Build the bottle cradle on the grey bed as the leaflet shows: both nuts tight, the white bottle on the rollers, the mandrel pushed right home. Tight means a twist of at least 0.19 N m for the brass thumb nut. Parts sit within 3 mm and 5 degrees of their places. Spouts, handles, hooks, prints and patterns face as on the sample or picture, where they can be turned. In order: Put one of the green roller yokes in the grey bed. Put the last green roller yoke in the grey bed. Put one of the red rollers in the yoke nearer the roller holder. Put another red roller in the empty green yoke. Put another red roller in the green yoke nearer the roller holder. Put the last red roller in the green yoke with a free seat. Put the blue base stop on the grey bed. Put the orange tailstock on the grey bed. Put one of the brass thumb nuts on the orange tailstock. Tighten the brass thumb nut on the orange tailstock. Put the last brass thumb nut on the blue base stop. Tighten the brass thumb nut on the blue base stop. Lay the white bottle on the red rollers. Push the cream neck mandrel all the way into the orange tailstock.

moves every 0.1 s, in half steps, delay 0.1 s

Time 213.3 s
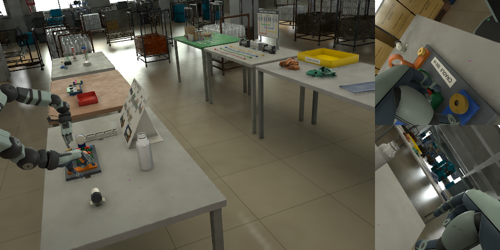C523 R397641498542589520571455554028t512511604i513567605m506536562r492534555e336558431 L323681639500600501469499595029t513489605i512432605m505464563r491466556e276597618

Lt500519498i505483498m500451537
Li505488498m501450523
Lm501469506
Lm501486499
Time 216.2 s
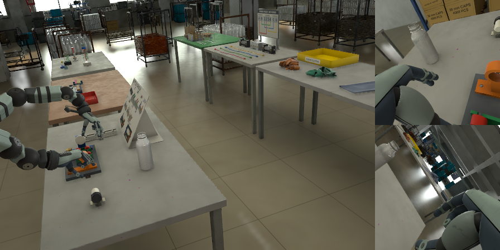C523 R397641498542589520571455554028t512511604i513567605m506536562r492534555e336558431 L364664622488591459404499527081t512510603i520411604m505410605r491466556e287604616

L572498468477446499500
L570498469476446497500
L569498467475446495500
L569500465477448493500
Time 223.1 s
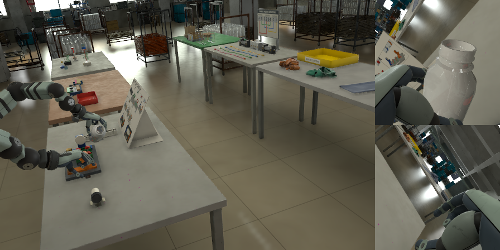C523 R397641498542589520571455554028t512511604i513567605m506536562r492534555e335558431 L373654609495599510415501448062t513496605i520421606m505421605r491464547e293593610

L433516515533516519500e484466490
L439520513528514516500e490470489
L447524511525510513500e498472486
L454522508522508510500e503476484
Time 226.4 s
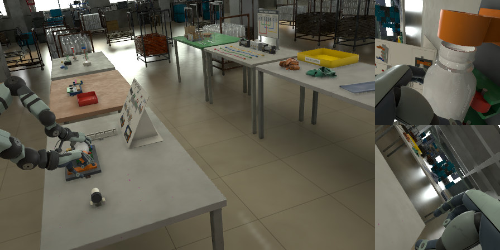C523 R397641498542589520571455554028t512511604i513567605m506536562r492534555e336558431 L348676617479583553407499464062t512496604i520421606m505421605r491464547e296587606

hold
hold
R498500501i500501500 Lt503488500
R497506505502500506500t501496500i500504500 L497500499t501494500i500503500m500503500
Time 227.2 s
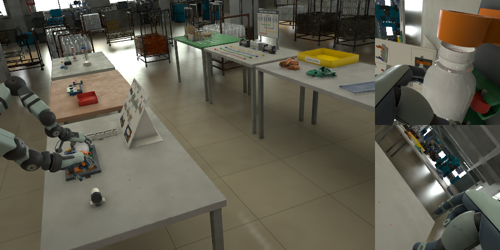C523 R396647501531592525577461550035t513506604i513572605m506536562r492534555e339559434 L348676617479583552407499464065t511497604i520419605m505419606r491464547e296587606

R488566542524504541500 Lt500501500m500499500
R486568542524504543500 L497494499t500506500i500495500m500495500r500500501
R486568542526506542500 L497486499t501511499i500493499m500492500r500501504
R488566540526506540500 L498474501t501511499i500494499r500501504
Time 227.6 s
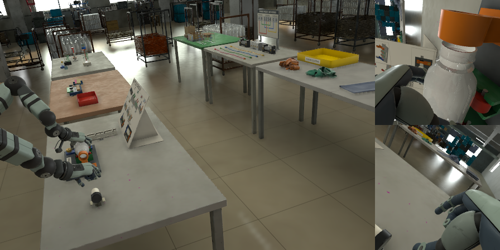C523 R393662511503592540588479542036t513506604i513573605m506536562r492534555e350568437 L348675617479583552407499464073t511501604i520416605m505416605r491464548e296586606

R488564535524504536500 L499462503499502498500r500501504
R489552531522504529500 L499448509495504491500r500501504
R491540524518504524500 L500438519492504482500e421496534
R491528518514502517500 L498430532489506472500t501500500r500501503e388518549
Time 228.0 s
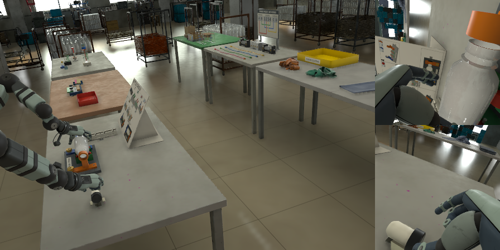C523 R390674519482581555593496536036t513506604i513573605m506536562r492534555e360582439 L348666619484585551406503466081t512510603i521411604m505411605r491465553e289583607

R493516511507502510500 L497426543486510464500
R495506504 L497426549485512461500
R498500501 L499432549485512459500
L499442542486510464500
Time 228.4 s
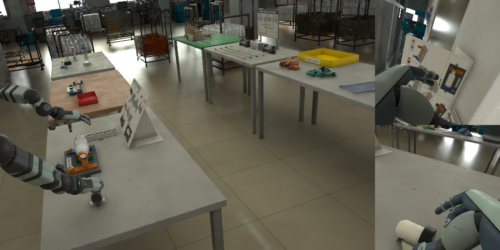C523 R389678522477577559594501535036t513506604i513573605m506536562r492534555e363588440 L349651628512590541407525472081t513510603i520411604m505411605r491466555e260592618

L498452534489508472500
L500466521494506481500
L499480511496502489500
L497490503498500494500
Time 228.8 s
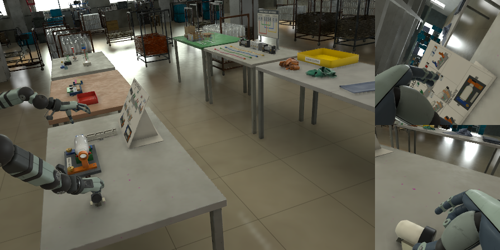C523 R389678522477577559594501535036t513506604i513573605m506536562r492534555e363588440 L350642635531589533412540474081t513510603i520411604m505411605r491466555e245611620

hold
hold
L499498498
hold
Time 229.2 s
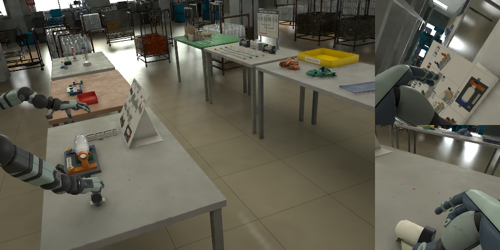C523 R389678522477577559594501535036t513506604i513573605m506536562r492534555e363588440 L350641635532589533413541474081t513510603i520411604m505411605r491466555e244613620

hold
R499504498502500499500
R499512498
R499524498
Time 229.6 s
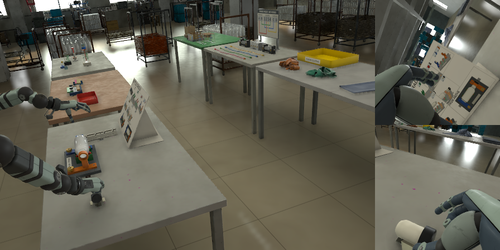C523 R389679522478577560594500535036t513506604i513573605m506536562r492534555e364588440 L350641635532589533413541474081t513510603i520411604m505411605r491466555e244613620

R500536500500498500500
R500538500
R499532498502500499500
R499522498
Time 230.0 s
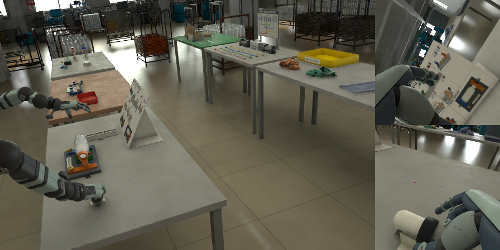C523 R389686522477577560593500536036t513506604i513573605m506536562r492534555e366594442 L350641635532589533413541474081t513510603i520411604m505411605r491466555e244613620

R499514496
R499506498
hold
hold
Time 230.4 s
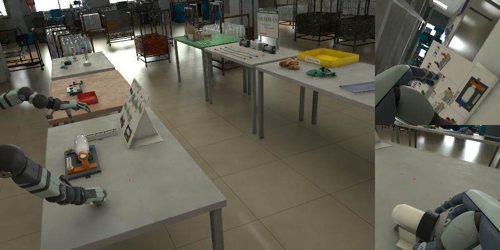C523 R389689522477577560594500535036t513506604i513573605m506536562r492534555e367597442 L350641635532589533413541474081t513510603i520411604m505411605r491466555e244613620

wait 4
Rt500502500i500499500
Rt500506500i500496500
Rt500509500i500492500
Rt500511500i500490500
Rt500511500i500489500
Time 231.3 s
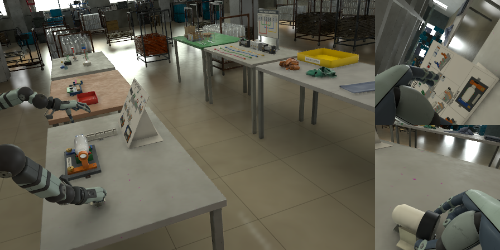C523 R389689522477577560594500535027t513512604i513567605m506536562r492534555e367597442 L350641635532589533413541474081t513510603i520411604m505411605r491466555e244613620

Rt500499500i500493500
Rt501513497i502486497m500500499r500500499
Rt503529491i504471490m500500497r500500497
R497500497t504541484i505463483
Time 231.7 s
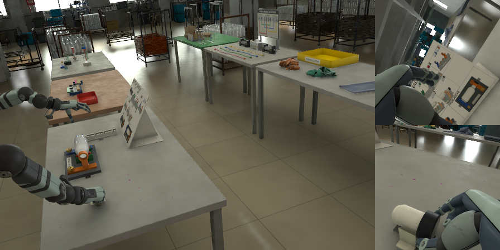C523 R389689522477577560594500535023t513514604i513563606m506536562r492534555e367597442 L350641635532589533413541474081t513510603i520411604m505411605r491466555e244613620

Ri505464483m500500497
Rt504542482i505461481m500500497r500500498
Rr500500498
Rm500500497r500500498
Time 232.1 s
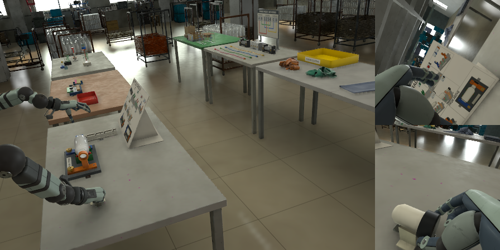C523 R389689522477577560594500535021t513516604i513562605m506536558r492534552e367597442 L350641635532589533413541474081t513510603i520411604m505411605r491466555e244613620

hold
Rt505541482m500500497r500500498
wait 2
Rm500501499r500501498
R497498499
R497490499
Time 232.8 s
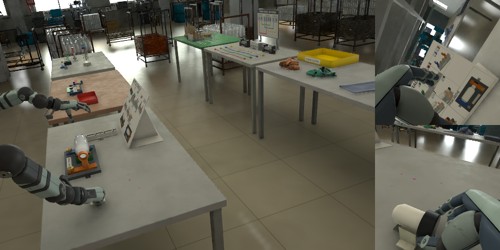C523 R389689522477577560594500535021t513516604i513563605m506537553r492534548e367597442 L350641635532589533413541474081t513510603i520411604m505411605r491466555e244613620

R498480501
R496466506i506460481m500501499r500501499
R492456513
R481456533
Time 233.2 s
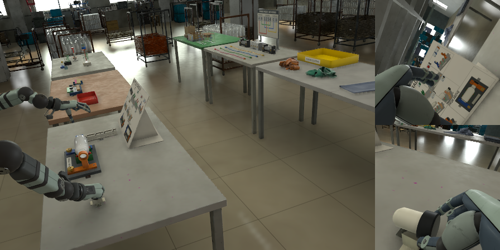C523 R389684523477577560594500535022t512516604i513563605m506538553r492535547e366594442 L350641635532589533413541474081t513510603i520411604m505411605r491466555e244613620

R473462553
R463476573503500501500
R457488588
R452494593503500501500
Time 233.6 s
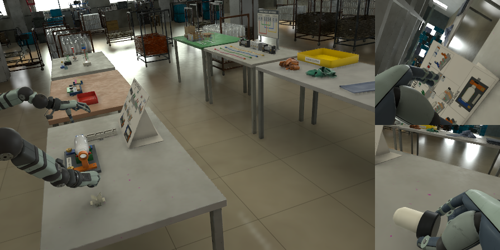C523 R382678537477576561593500536022t512516604i512563605m506538552r492536546e364588450 L350641635532589533413541474081t513510603i520411604m505411605r491466555e244613620

R453494595504500501500
R451496596
R454496591
R459494581503500501500
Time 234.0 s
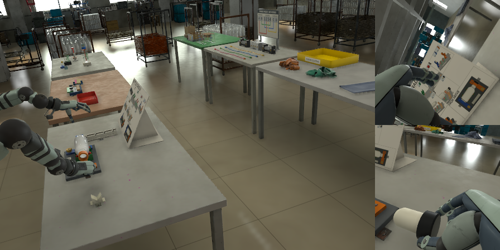C523 R371677559476575562593500536022t512516604i512563605m506538552r492536546e361589469 L350641635532589533413541474081t513510603i520411604m505411605r491466555e244613620

R463496569504500501500
R474496548
R484496528
R493496511
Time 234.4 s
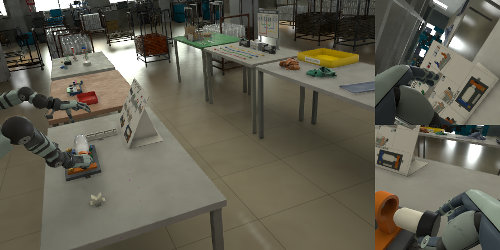C523 R365677572476574563593500536022t512516604i512563605m506538552r492536546e357592482 L350641635532589533413541474081t513510603i520411604m505411605r491466555e244612620

hold
hold
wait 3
R501498496
hold
